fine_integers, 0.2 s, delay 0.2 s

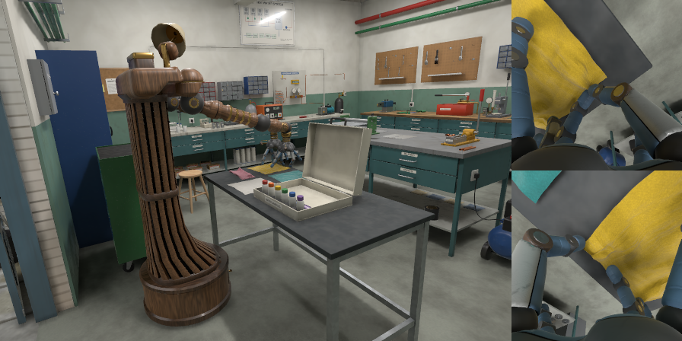R 848 -30 29, 0 0 -100, -12 99 0, 53, tips 0 -36 179, 146 0 158, 0 36 179, -146 0 157. L 848 131 32, 1 0 -100, 1 100 0, 0, tips 0 -5 173, 116 0 177, -1 -19 177, -116 0 177. Base. Camera -444 -1877 590, 47 85 -26, 87 -49 -5
84846,-3006,2872,1850,-31319,-51,5323,0,-3640,17850,14604,-4,15756,-10,3643,17900,-14631,8,15716,84752,13100,3248,184,31360,38,0,0,-452,17327,11572,4,17739,-79,-1917,17695,-11581,15,17721,0,0,0

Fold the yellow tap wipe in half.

84670,-2614,2722,2754,-31313,8,5251,0,-3605,17854,14610,-4,15783,-68,3665,17894,-14559,9,15707,84756,13107,3241,186,31362,31,0,0,-1454,16590,11561,4,17747,-27,578,16074,-11570,15,17729,23,-4,-1
